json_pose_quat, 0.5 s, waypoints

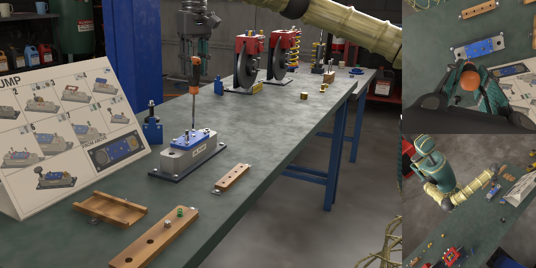R 732 141 248, 1 0 -100, 66 75 0, 31. Camera 326 1094 453, 35 -87 -36, -93 -38 0
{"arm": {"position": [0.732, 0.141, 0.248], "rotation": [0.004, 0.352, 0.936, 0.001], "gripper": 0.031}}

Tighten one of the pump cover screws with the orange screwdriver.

{"arm": {"position": [0.732, 0.139, 0.248], "rotation": [0.002, -0.166, 0.986, -0.002], "gripper": 0.023}}
